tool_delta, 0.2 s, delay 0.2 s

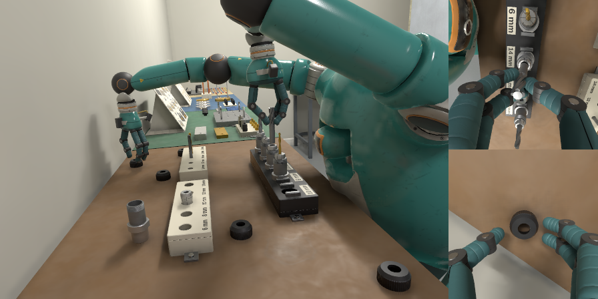R -320 277 991, -1 100 1, 76 1 -66, 49, tips 0 -33 145, 12 33 147, -12 32 147. L 104 146 771, 7 100 -3, -99 7 -10, 0, tips 0 9 145, 12 -13 147, -12 0 143. Base. Camera 1175, -2 27 96, 100 7 0

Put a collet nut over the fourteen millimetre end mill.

R501501511500500500498t500501500i500499500m500499500 L500500503t500488495i500518492m500502499 B500500500
